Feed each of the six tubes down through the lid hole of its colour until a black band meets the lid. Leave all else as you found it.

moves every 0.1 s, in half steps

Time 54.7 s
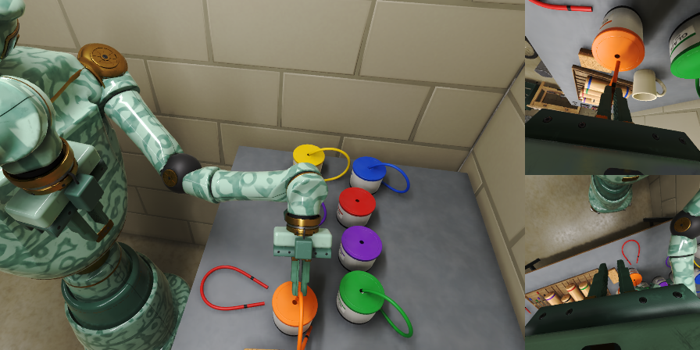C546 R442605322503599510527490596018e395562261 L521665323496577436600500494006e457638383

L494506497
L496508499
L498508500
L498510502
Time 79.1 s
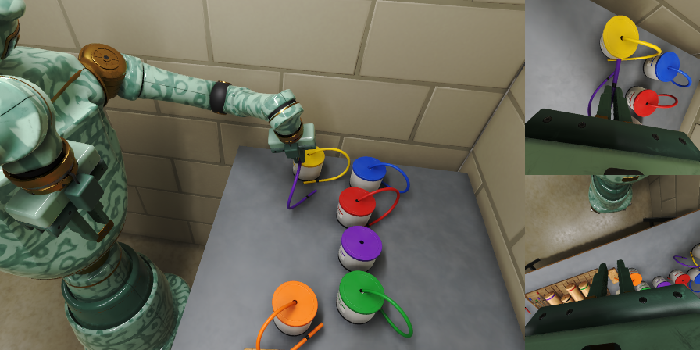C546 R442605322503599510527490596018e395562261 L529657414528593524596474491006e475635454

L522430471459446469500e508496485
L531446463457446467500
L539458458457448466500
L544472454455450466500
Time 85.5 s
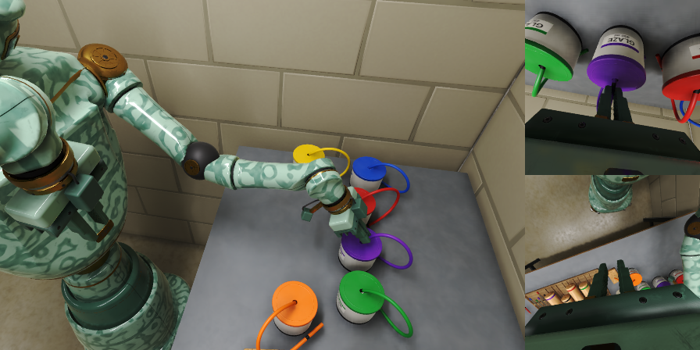C546 R442605322503599510527490596018e395562261 L567678364559578480531501595006e466641395

L494508501503500508500
L494508501503500508500
L496508503503500508500
L500504502504500512500
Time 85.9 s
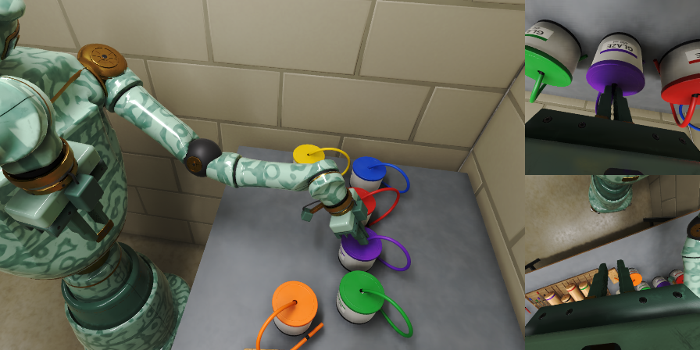C546 R442605322503599510527490596018e395562261 L567680364555582482531500595006e468638396

L500500500504502514500
hold
hold
hold
hold
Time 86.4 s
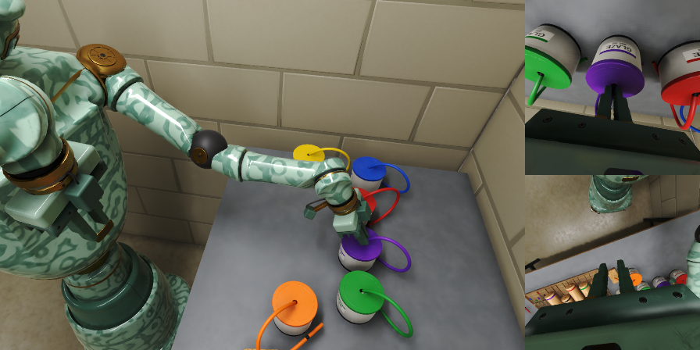C546 R442605322503599510527490596018e395562261 L567680364549585483532500595006e471633397

L498498500500500500512
hold
hold
L498494500
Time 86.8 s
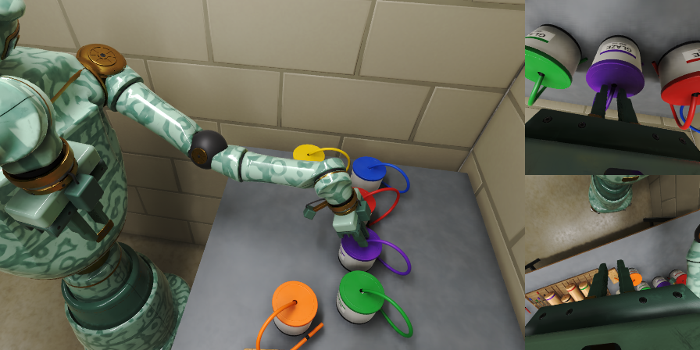C546 R442605322503599510527490596018e395562261 L566680364549585483532500595018e471633397

L494484503
L485460506
L475436507
L465412507
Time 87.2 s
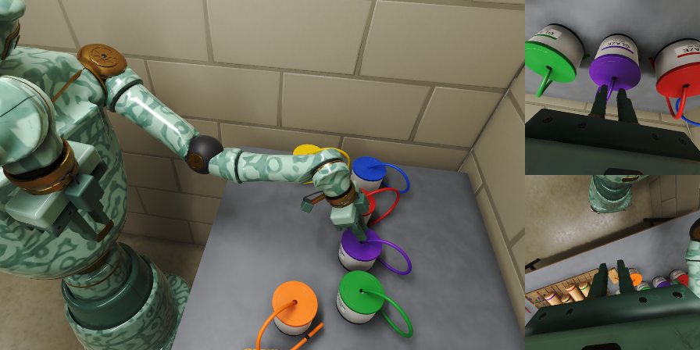C546 R442605322503599510527490596018e395562261 L564672365550585483532500595018e468636395

L458398504498500500500e489512491
L466414501
L478446499498502500500
L490474497
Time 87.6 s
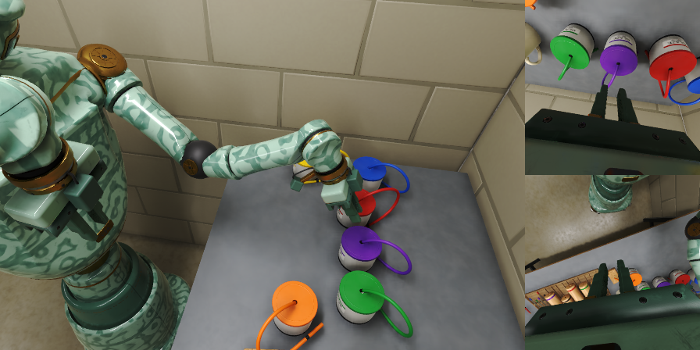C546 R442605322503599510527490596018e395562261 L557655365550585482532501595018e466638394

hold
hold
hold
L507504521500498498510
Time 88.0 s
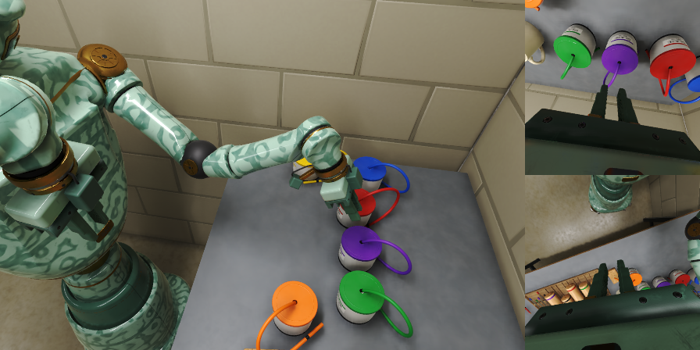C546 R442605322503599510527490596018e395562261 L557654365550585481533502595018e466638393

L514508546499496496500
L526514587497494492500e503528540
L537518620494492489500e508534555
L543522639492490489500e509532563
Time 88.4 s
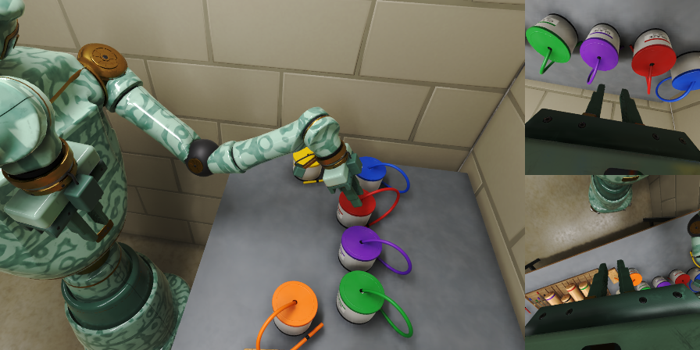C546 R442605322503599510527489596018e395562261 L562657381555582482529502596028e467643401

L546524645494488487500e510526561
L549528641498486486500e510518557
L553538634500482484500
L556546626500480482500e508500527
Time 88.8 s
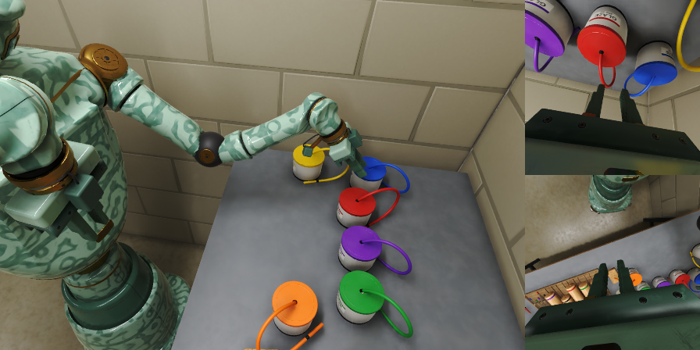C546 R442605322503599510527490596018e395562261 L572663411564575486520502598028e470647413

L554550612501480480500e508492515
L541540579502484484500e509490507
L525526547501488490500e507494505
L511512521501494494500
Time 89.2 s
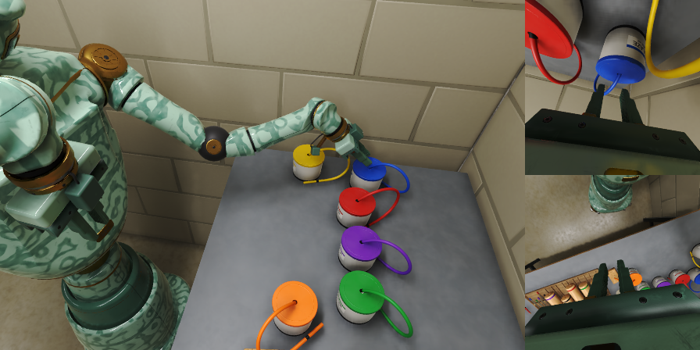C546 R442605322503599510527490596018e395562261 L581672429573568493509501600028e472645416

L505502507
hold
L500500500
hold
hold
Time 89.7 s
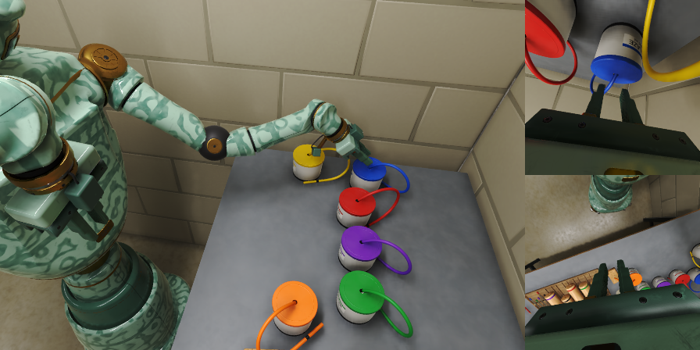C546 R442605322503599510527490596018e395562261 L582673430574567494508500600028e472645416

hold
L502500500502502498496
L506500497506504497500
L510502497512506496500
L512504496516510496500
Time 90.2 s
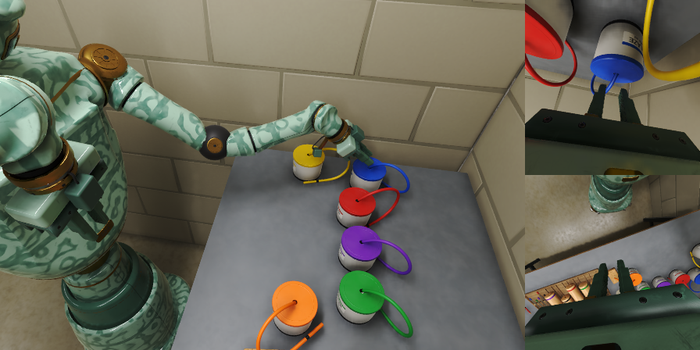C546 R442605322503599510527490596018e395562261 L583673430575566495510496599024e472644416

L516508496520512495500
L518508496519512493500
L520508495517512494500
L518510496516510496500
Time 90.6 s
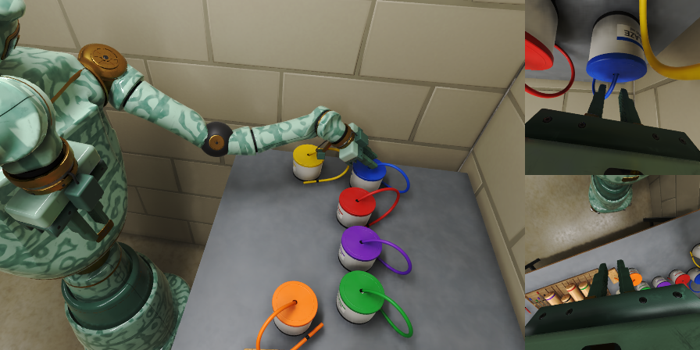C546 R442605322503599510527490596018e395562261 L587675429577564497518482597024e474643418

L518510496512506498500
L516510498506504499500
L510508499
L506504499e506486499
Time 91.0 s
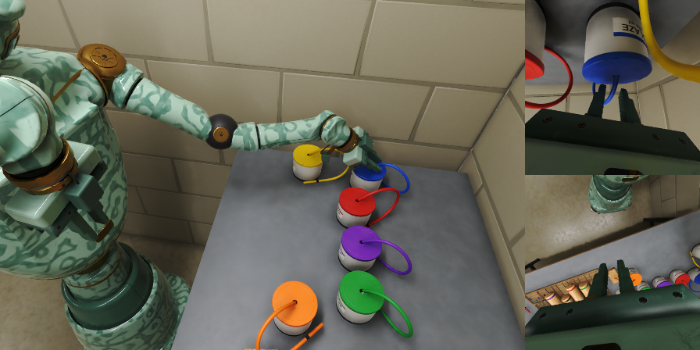C546 R442605322503599510527490596018e395562261 L591677428577563498522476595024e476639421

L502502500500500498500e503490495
Le501496496
hold
hold
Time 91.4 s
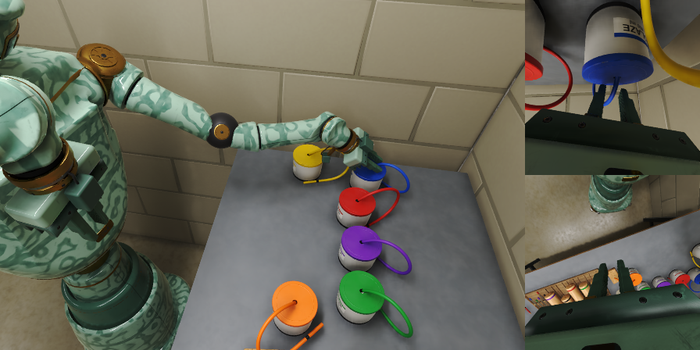C546 R442605322503599510527490596018e395562261 L591678428578563498521476595024e477637420

L500498500500500500476
hold
hold
hold
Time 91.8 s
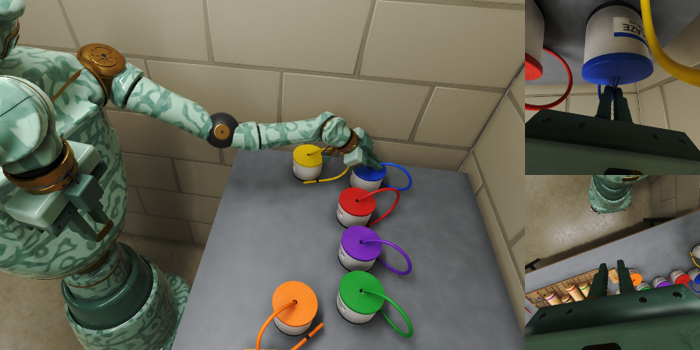C546 R442605322503599510527490596018e395562261 L591678428578563498522476595006e477637420

hold
hold
hold
L502496500
L504494499
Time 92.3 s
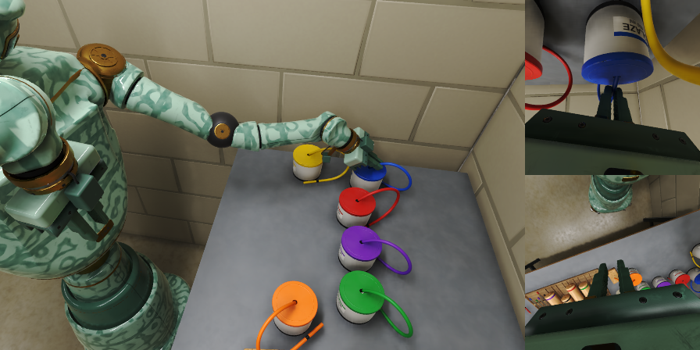C546 R442605322503599510527490596018e395562261 L591677428578563498521476595006e477637420

L506490497
L506490497
L506490499
L506494499
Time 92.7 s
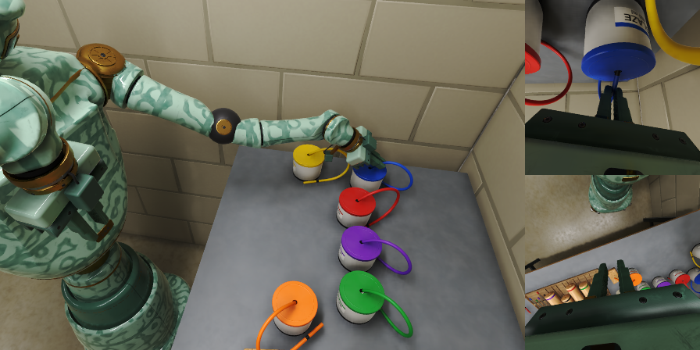C546 R442605322503599510527490596018e395562261 L593676428578563498521476595006e478634421

L504494499
hold
hold
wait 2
L498500500
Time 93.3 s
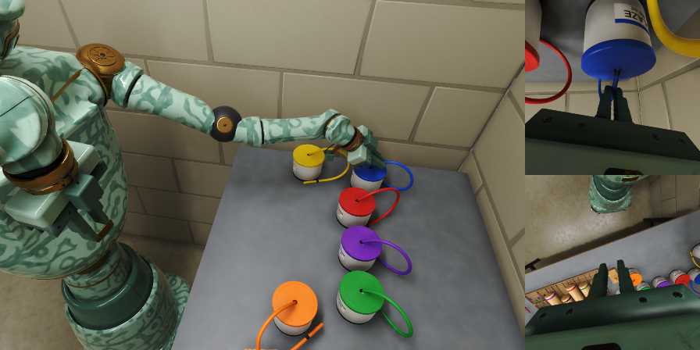C546 R442605322503599510527490596018e395562261 L593676428578563498521476595006e479633421

L496502501
L496502501
L496502501
hold
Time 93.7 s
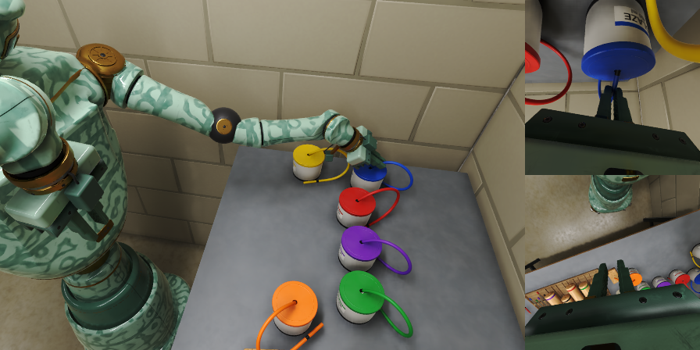C546 R442605322503599510527490596018e395562261 L593676428578563498521476595006e478634421

hold
hold
L498500500500500500522
hold
hold
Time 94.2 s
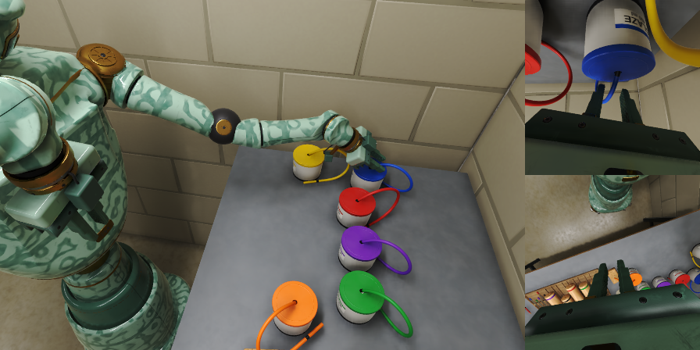C546 R442605322503599510527490596018e395562261 L593676428578563498522476595028e478635421

hold
L498496502
L494492501
L490488501
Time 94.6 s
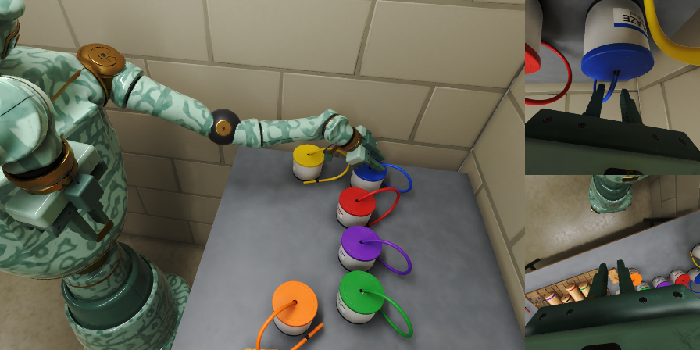C546 R442605322503599510527490596018e395562261 L592676428578563498522476595028e478635420

L484482500
L480474501
L472466502500500502500
L466458503501500504500
